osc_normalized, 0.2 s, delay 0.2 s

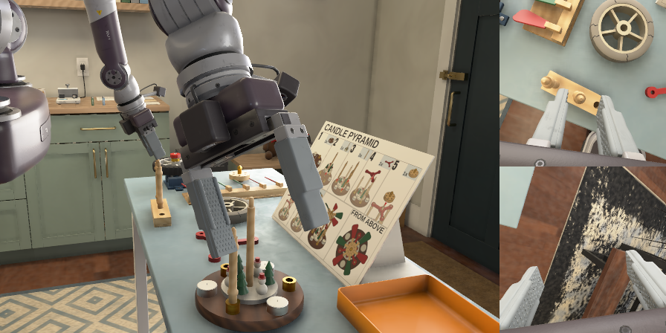R 322 -437 304, 15 -47 -87, 49 -73 48, 94. L 396 402 184, 42 6 -91, 16 -99 1, 34. Base. Camera 163 -777 459, 38 89 -26, 92 -39 2

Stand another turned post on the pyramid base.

[0.000, 0.000, 0.000, 0.000, 0.000, 0.000, -1.00, 0.000, 0.000, 0.000, 0.000, 0.000, 0.000, 0.27, 0.000, 0.000, 0.000]
